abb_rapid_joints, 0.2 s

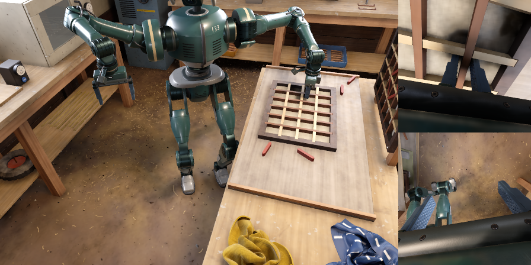R joints -8 118 17 110 -61 87 -155, 370 -388 1071, 0 0 -100, 0 -100 0, 110. L joints 98 115 -115 119 -102 77 -113, 229 504 829, 0 0 -100, -87 50 0, 22. Torso joints 362. Base. Camera 1356 -236 1715, -74 12 -67, 20 98 -5
T_ROB_R: MoveAbsJ [-8.3,118.4,16.7,109.6,-61.3,87.0,-154.8], vmax, fine, tool0;
T_ROB_R: g_MoveTo 110.0;
T_ROB_L: MoveAbsJ [98.3,114.8,-115.4,119.1,-101.9,76.5,-113.3], vmax, fine, tool0;
T_ROB_L: g_MoveTo 22.0;
Set_torso [361.9];
Set_base [0.0,0.0,0.0];

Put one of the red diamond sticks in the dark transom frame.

T_ROB_L: MoveAbsJ [98.2,115.5,-112.5,119.9,-100.7,79.0,-113.7], vmax, fine, tool0;
Set_base [0.2,-0.1,0.0];
